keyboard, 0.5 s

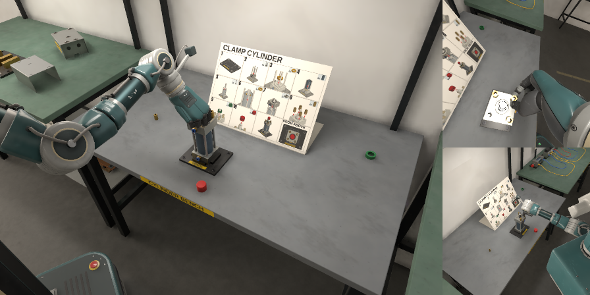R -88 581 758, 8 93 37, 72 20 -66, 1, tips 13 35 124, 16 56 125, 6 46 63, -10 43 56, -22 42 51. Base. Camera 771, -4 67 74, 100 6 0

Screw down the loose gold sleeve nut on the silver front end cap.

> e9 x1 thumb 1 0 0
